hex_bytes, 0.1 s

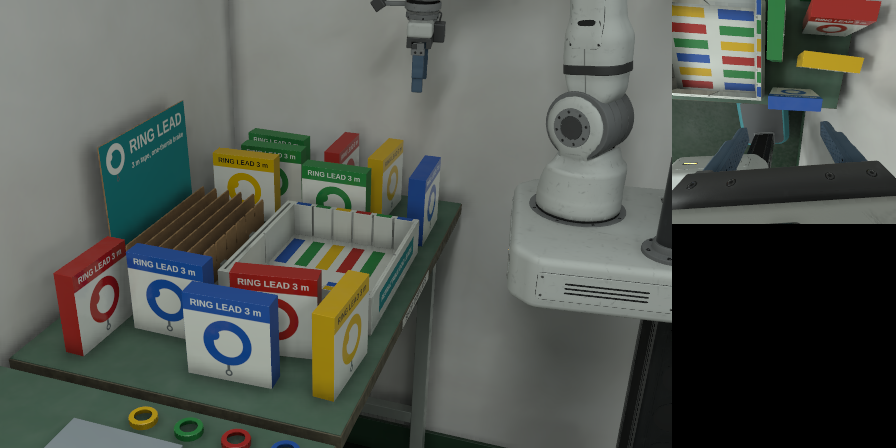R 167 432 1582, 0 100 0, 18 0 98, 90. Base. Camera 772, 0 43 90, 100 -1 0

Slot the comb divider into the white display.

8F87788A07FE7FF6E48C5800800800
